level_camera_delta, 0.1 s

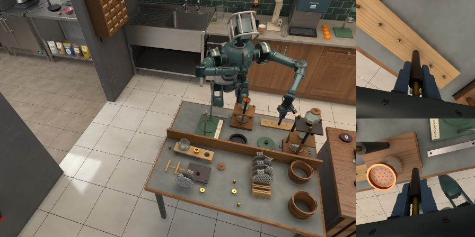R 418 1184 1375, 0 100 0, -96 0 29, 18. L 770 1371 1275, 0 100 -1, -98 0 -18, 18. Base. Camera 1480, -4 73 69, 100 5 0

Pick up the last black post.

R501501502500500500482 L500500500500500500484 B500500500
